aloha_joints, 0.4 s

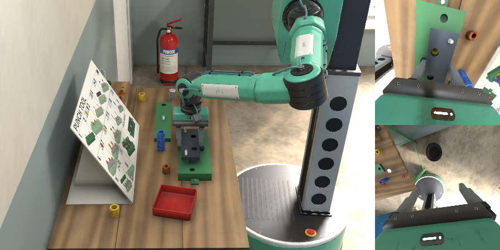R joints 113 54 -92 118 -71 98 -115, 478 -241 336, 0 0 -100, 0 -100 0, 110. L joints 76 86 -95 118 80 -74 130, 427 467 61, 0 0 -100, 99 11 0, 58. Torso joints 651. Base. Camera 346 1793 962, 6 -84 -53, -100 -8 2
[1.320, 1.495, -1.652, 2.062, 1.388, -1.287, 2.271, 0.52, 1.966, 0.951, -1.605, 2.057, -1.232, 1.714, -2.015, 1.00, 0.651, 0.000, 0.000, 0.000]

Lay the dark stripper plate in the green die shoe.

[1.317, 1.493, -1.652, 2.059, 1.388, -1.286, 2.270, 0.62, 1.965, 0.951, -1.605, 2.057, -1.233, 1.714, -2.015, 1.00, 0.651, 0.000, 0.000, 0.000]
